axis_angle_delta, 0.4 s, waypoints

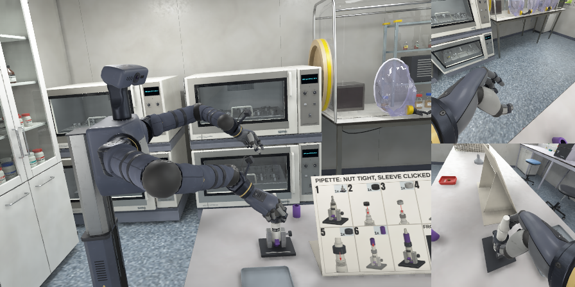R 571 -259 1028, 31 35 -88, 74 -67 0, 32, tips 15 23 124, 24 70 125, 6 71 125, -10 40 61, -21 39 55. L 609 168 1142, 53 -22 -82, -38 -92 0, 32, tips 15 -14 125, 15 -79 126, 6 -44 74, -9 -41 66, -21 -39 59. Base. Camera 358 -1232 1554, 3 97 -25, 99 -6 -8

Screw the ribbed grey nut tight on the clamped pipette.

right position: 0.1 0.0 0.0; rotation: 0.00 0.00 -1.00 45.3; gripper: 1.7; thumb: 0.2 1.8 -0.5; index: -0.1 -0.7 -0.2; middle: 0.0 -0.7 -0.2; ring: 0.0 0.1 -0.3; little: 0.0 0.1 -0.3
left position: 0.1 0.0 0.0; gripper: 3.2; thumb: 0.0 0.0 0.0; index: 0.0 0.0 0.0; middle: 0.0 0.0 0.0; ring: 0.0 0.0 0.0; little: 0.0 0.0 -0.1
